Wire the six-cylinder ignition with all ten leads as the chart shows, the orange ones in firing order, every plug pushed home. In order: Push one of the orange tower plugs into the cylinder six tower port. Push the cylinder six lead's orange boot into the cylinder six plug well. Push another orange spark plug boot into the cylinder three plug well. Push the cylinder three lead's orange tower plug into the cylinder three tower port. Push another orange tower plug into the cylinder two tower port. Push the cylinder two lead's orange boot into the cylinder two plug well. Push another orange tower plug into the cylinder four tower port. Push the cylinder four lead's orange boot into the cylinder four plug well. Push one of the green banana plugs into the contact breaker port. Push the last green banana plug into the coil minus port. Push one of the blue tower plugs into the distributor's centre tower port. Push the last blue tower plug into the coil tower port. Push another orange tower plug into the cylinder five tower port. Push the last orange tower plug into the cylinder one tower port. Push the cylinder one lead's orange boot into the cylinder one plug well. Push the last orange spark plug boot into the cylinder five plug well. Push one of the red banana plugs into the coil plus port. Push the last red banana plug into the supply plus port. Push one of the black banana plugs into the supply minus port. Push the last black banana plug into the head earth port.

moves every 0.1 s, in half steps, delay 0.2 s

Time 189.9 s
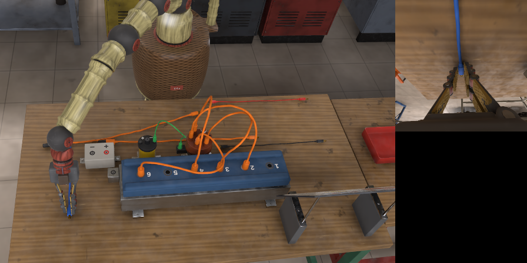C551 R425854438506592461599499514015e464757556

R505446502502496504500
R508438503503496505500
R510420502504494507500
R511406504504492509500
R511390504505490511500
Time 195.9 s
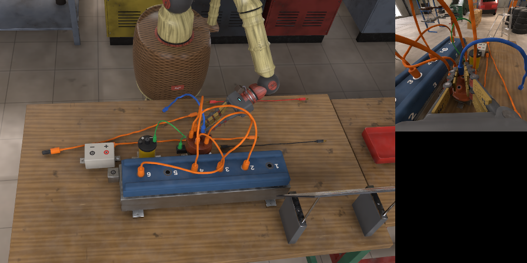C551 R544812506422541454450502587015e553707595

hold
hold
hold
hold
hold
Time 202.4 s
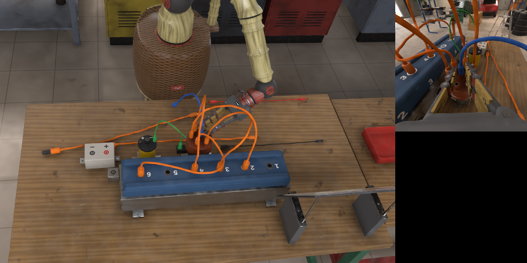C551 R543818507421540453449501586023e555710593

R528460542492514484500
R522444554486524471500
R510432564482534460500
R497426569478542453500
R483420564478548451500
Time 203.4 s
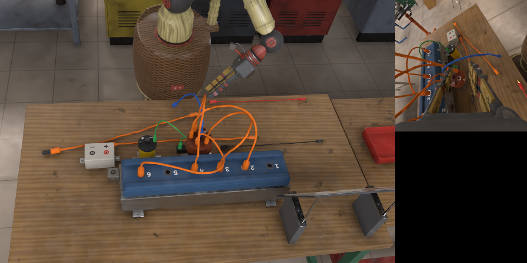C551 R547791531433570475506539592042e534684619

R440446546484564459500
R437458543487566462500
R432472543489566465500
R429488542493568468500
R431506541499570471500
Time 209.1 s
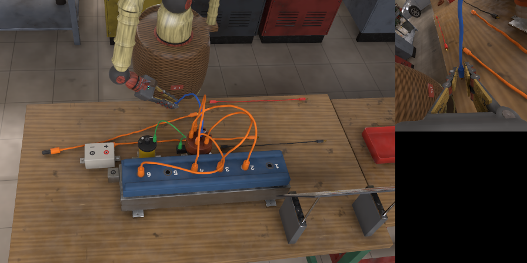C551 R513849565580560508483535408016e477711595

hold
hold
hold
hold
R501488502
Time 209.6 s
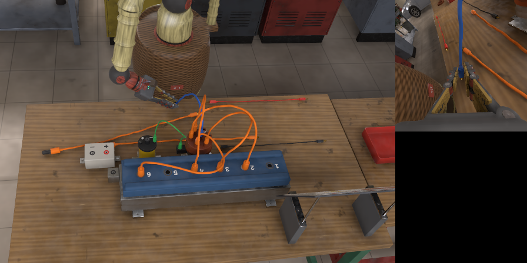C551 R513849565580560508483535408015e477711595

R501478502
R499466498
R495456489497500499500e512478519
R484444472494502496500e507478519
R474436453490506494500e498480514
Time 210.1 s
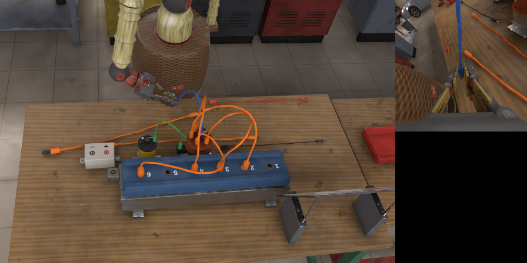C551 R512844565580560507482534408015e478708597

R462432429485508492500e489486505
R454434413481510489500e483496497
R448432405480512488500e476504492
R447432404479512486500e473508487
R448434401478512487500e473512482
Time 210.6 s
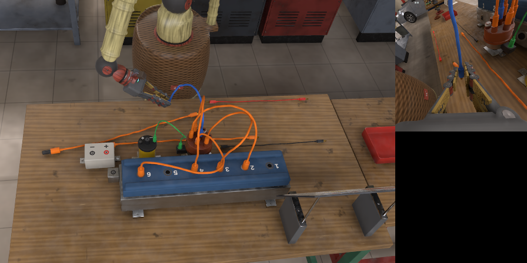C551 R503827547584555495478524405015e477702601

R447438399478514487500
R446444397478514487500
R444454398478514487500
R451470404479514488500
R464486415482512491500
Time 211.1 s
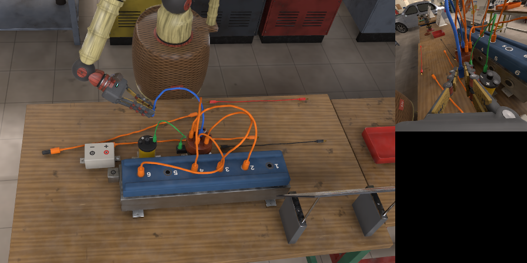C551 R488811519588541476470509405015e470706596

R485504434487510493500
R502514454491508496500
R515518472
R521516487497502499500
R518512495
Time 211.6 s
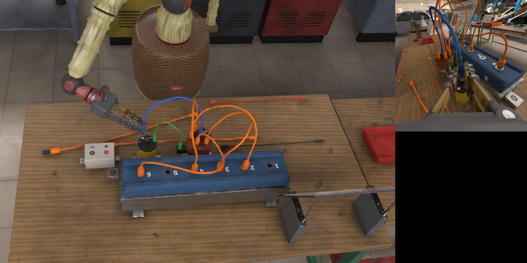C551 R482811500588532465463500407015e464715587

R513506498
R507502501
hold
hold
hold
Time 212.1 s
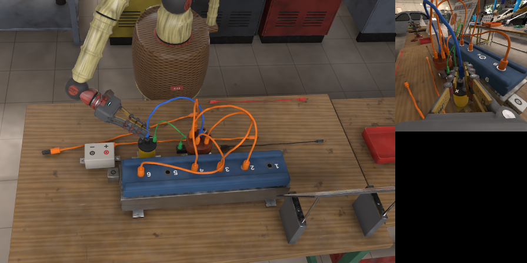C551 R485814498588531465463499407015e465717585

hold
hold
hold
R504494503
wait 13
R502498504
R503500505501502502500
R504502507
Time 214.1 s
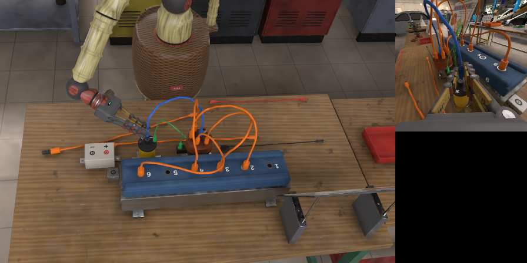C551 R486814498588531465463499407015e465717585

R504500507501500502500
R503502505
R504502503
R504504500
R504504500
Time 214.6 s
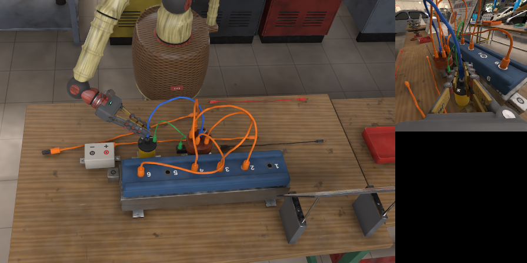C551 R486815499588533465463499407015e466717585

R504504503
R502506504
R501506502
R501508502
R500508504
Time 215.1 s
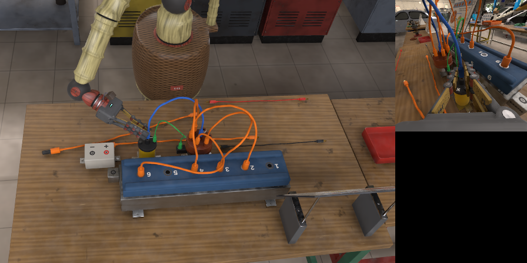C551 R486817499588533465463499407015e466718585

R502510504
R502508504
R502508504
R502510504
R502512504
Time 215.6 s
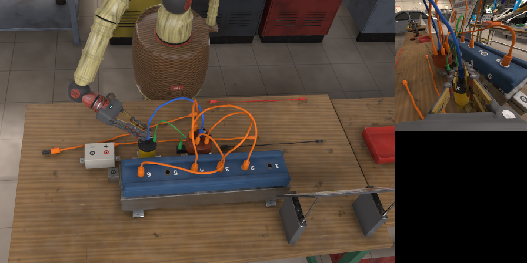C551 R486819499588532464463499407015e465720584

R502512504
R502514504
R502510504
R502510504
R502512504
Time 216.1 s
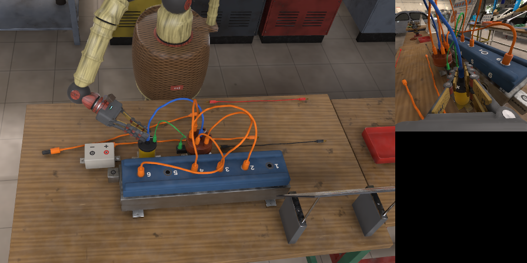C551 R486820499588531465463499407015e464721583

R502516504
R502518504
R501498502501500502500
hold
hold
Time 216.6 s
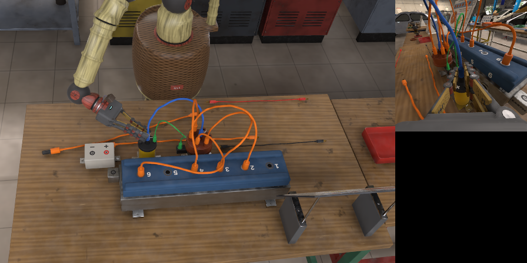C551 R486820499588531464463499407015e464722583

R502498504
hold
R502498504501502502500
R502498504502502504500
R502496504
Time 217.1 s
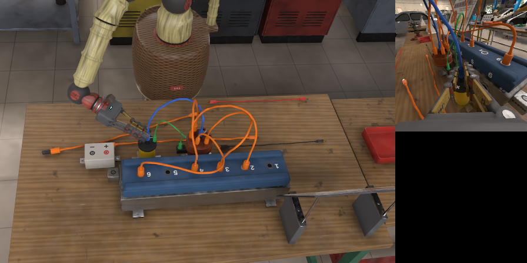C551 R486820499588531465463500407015e464721583

hold
hold
R502494504
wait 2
R502494504500500500510
R502494504500500500508
hold
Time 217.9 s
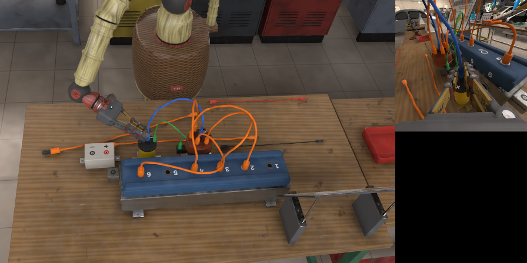C551 R486820499587533464462500407015e465720584

hold
hold
hold
R501498502
hold
hold
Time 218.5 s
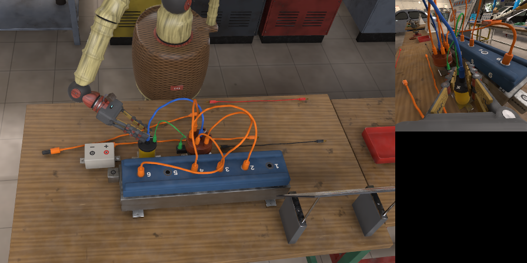C551 R486819499587533464462500407023e465719584

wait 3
R497496504
R494494505
R487486509
R479478515497498504500
R479466524491496509519
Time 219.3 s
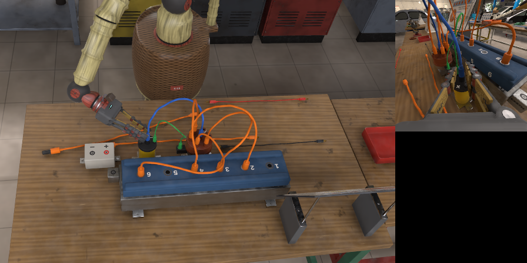C551 R485819499587533464462500407023e464719584

R484452535482492518500
R505442549472484530500
R534440559463474539500
R562450565459464543500
R583468568458456546500
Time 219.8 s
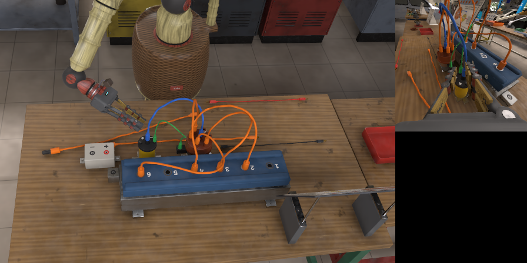C551 R481810507585539465469483406024e467709593

R597486563457450544500
R603504558460444540500
R604518551462440535500
R603524544464436531500
R600528539465434529500
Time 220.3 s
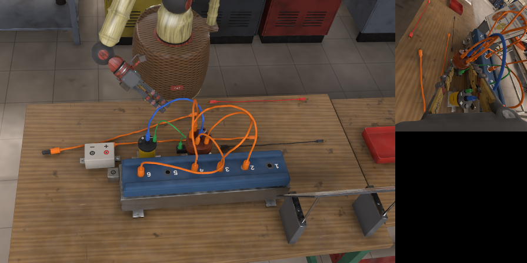C551 R500803522578558475514446417042e487693609

R598530536464434527500
R595532533464432522500
R592532527467432519500
R589532522466432517500
R589532520465432515500
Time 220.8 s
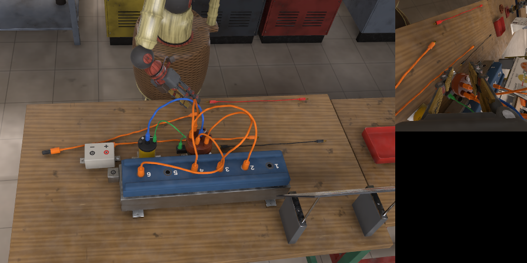C551 R528811533567574496569436465042e501692613

R588532519467432514500
R586534515468430512500
R585534509467430510500
R585532504466430508500
R586532502467430505500
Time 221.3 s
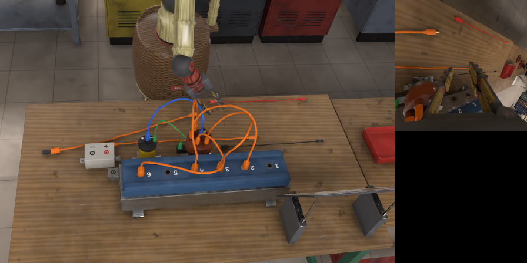C551 R555823539550586512575450542042e513695610

R586532497466432504500
R586530488466432504500
R584526480465432502500
R577530475467438501500
R565534474471448501500
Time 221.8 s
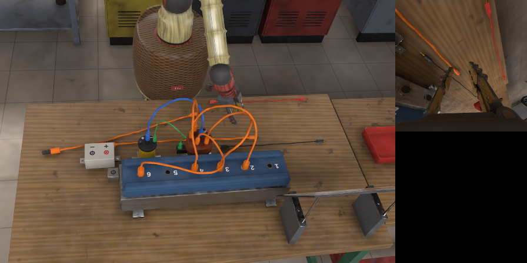C551 R579832538536593513531476592042e526700605

R547534478478462500500
R528534484484478499500
R511530490490490498500
R501522497
R496512500499500498500
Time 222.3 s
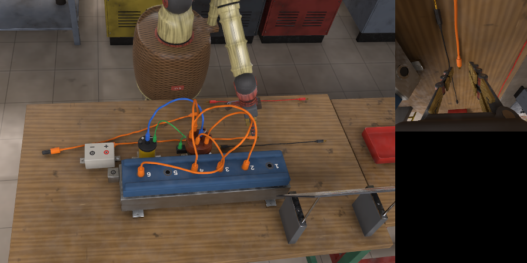C551 R595842532530595506487498599042e537708599

hold
hold
hold
hold
hold
R496496500
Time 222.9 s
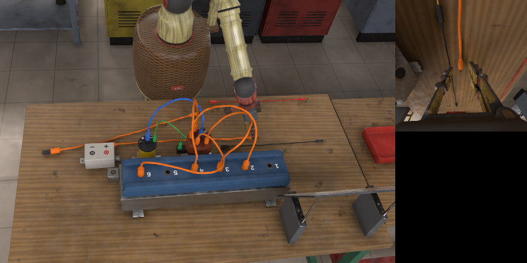C551 R595846532530595505486500599042e537710598

R494496501
hold
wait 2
R498500501498500501482
R497504499498502501500
R496506502
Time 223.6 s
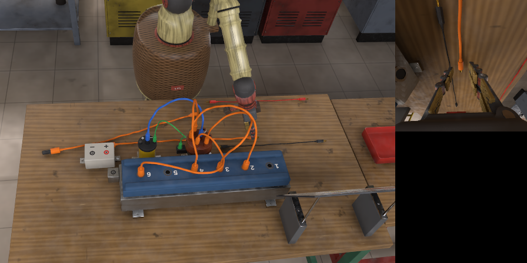C551 R595846531530595505486500599042e537710598

R496506500500504500500
R494506501499504503500
R496506502
R499508503
R496508502
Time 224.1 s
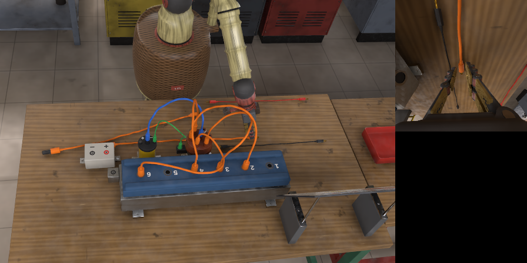C551 R594848531530595504488500599025e538711597

R496508502
R498506501
R498506501
R498506501
R496508502
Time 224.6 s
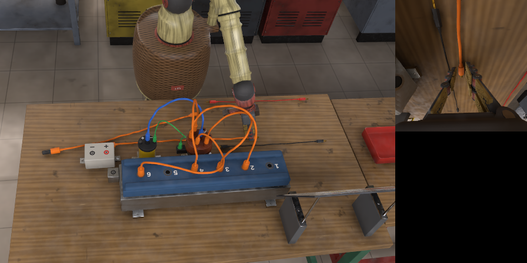C551 R594852531529596503488500599024e538713596

R497508504
R497508504
R498496501
hold
hold
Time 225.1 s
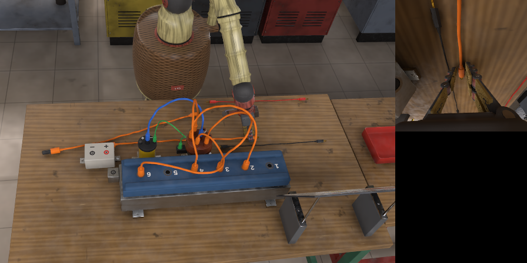C551 R594854531529596503488500599024e539714596

R497496504
hold
hold
R499498503
R498498501500500500476
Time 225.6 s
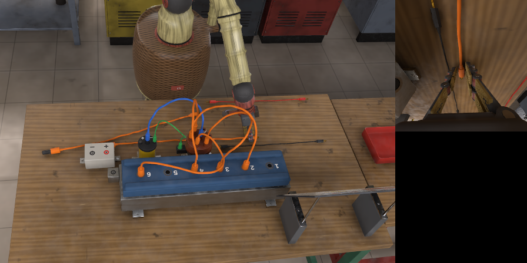C551 R594854531529596503488500599024e539714596

hold
hold
hold
hold
R498498501
hold
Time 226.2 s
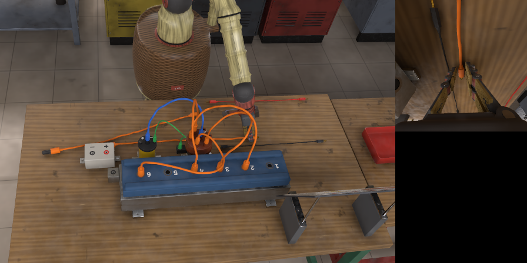C551 R594854531528596503488500599023e539714595

hold
hold
hold
hold
hold
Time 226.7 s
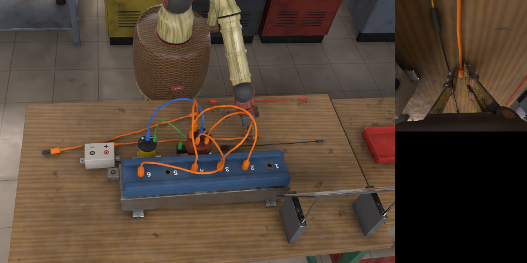C551 R594854531528596503488500599016e539714596

R497492504
R497486504
R500478504
R502468508
R507458514499500503500
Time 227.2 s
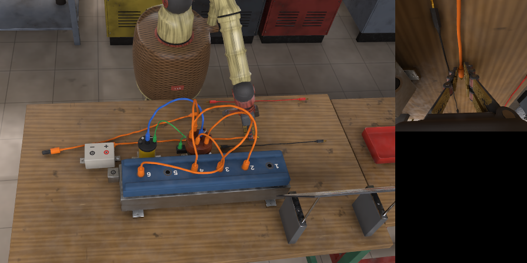C551 R594853531529596503488500599015e539713596

R512448523498500505500
R519436533498498510500
R523426542499498512500
R528418551497498513500
R532412560496496515500
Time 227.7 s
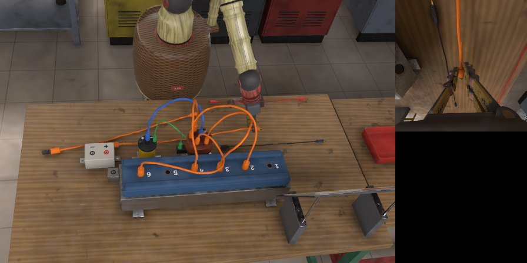C551 R597841536525597502488501599015e538705603

R539404568498496519500
R544400574497498521500
R546400578497496521500
R547400579497496521500
R546400582497498521500
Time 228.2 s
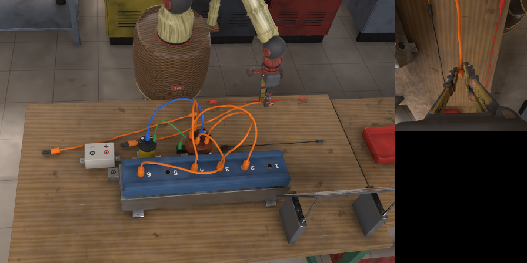C551 R607818553509600498486504599015e539693619

R545400580497496521500
R542404575497496521500
R536412567496498522500
R522426549496498524500
R507440532496496527500
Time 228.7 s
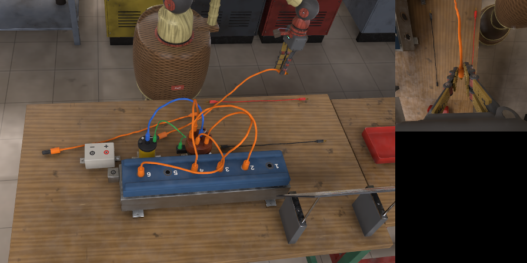C551 R618794572492599493482505598015e542686631

R492458511496496527500
R479472493494496528500
R461488472493496530500
R447504453493496530500
R433520433491496531500
